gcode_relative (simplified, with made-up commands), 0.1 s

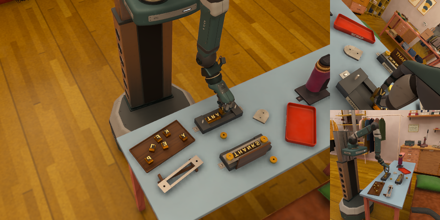R 487 127 793, 0 2 -100, 97 22 0, 7, tips 15 31 125, 16 63 126, 7 44 68. Camera 1160 -403 1894, -55 22 -80, 39 92 -1

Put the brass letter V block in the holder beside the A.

G91 G1 X0.1 Y0.1 Z-2.1 A0.0 B0.0 C-0.5 S0.0
